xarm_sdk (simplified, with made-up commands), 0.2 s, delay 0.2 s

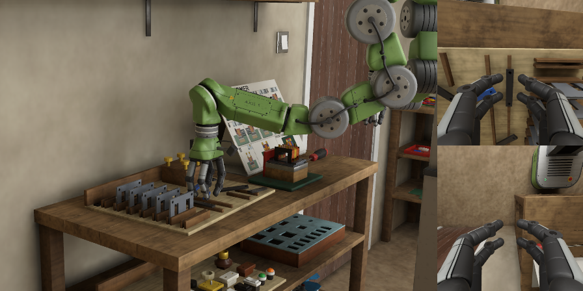R 333 -497 136, 0 0 -100, 0 100 0, 22, tips 18 -19 146, 18 19 147, -18 19 147, -18 -19 146. L 421 380 57, 0 0 -100, -5 100 0, 24, tips 18 20 147, 18 -20 147, -18 -20 146, -18 20 146. Base. Camera -520 1608 536, 58 -79 -22, -80 -60 2
right.set_servo_cartesian([332.9, -496.9, 135.5, 179.9, 0.1, -179.7])
right.set_gripper_position(148)
right.move_thumb(18.5, -18.8, 146.3)
right.move_index(18.4, 19.2, 146.9)
right.move_middle(-18.4, 19.0, 146.8)
right.move_ring(-18.4, -19.4, 146.3)
left.set_servo_cartesian([421.1, 380.1, 56.8, 180.0, 0.0, -177.1])
left.set_gripper_position(163)
left.move_thumb(18.3, 20.3, 146.9)
left.move_index(18.4, -19.9, 146.6)
left.move_middle(-18.4, -20.2, 146.3)
left.move_ring(-18.4, 20.4, 146.3)
base.move(0.0, 0.0, 0.0)

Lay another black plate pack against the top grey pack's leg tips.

right.set_servo_cartesian([333.0, -496.8, 135.5, 179.9, 0.1, -179.7])
right.move_thumb(18.5, -18.5, 146.4)
right.move_index(18.4, 18.9, 146.8)
right.move_middle(-18.4, 18.9, 146.8)
right.move_ring(-18.4, -19.4, 146.1)
left.set_servo_cartesian([422.4, 380.6, 36.4, 180.3, 0.0, -177.1])
left.set_gripper_position(166)
left.move_index(18.4, -20.1, 145.9)
left.move_middle(-18.4, -20.8, 146.4)
left.move_ring(-18.4, 20.7, 146.4)
